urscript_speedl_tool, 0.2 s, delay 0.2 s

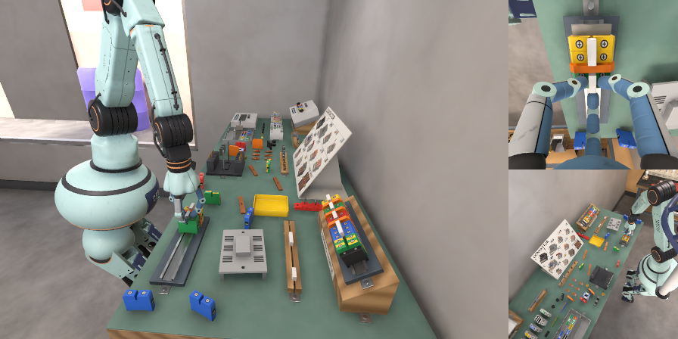R -186 430 580, 2 100 1, 82 -1 -57, 17, tips 0 -17 146, 14 8 146, -14 8 146. Base. Camera 1328, 1 44 90, 100 -1 0

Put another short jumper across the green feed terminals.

speedl(in_tool([0.004, -0.004, -0.043, 0.02, -0.10, -0.04]), a=5)
rq_move(220)
set_thumb([0.000, 0.000, 0.000])
set_index([0.000, 0.000, 0.000])
set_middle([-0.004, 0.005, -0.001])
set_base([0.000, 0.000, 0.00])
